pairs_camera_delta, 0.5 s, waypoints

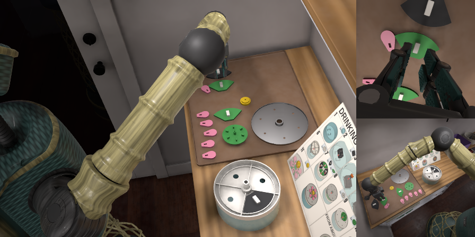R 168 -195 1554, 15 66 74, 98 -16 -6, 24. Base. Camera 1142, -16 -66 -74

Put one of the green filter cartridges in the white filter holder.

position x=+12 y=+41 z=+48 rotation rx=+0.3 ry=+0.1 rz=-0.2 | base forward=+0 left=+0 turn_left=+0.0
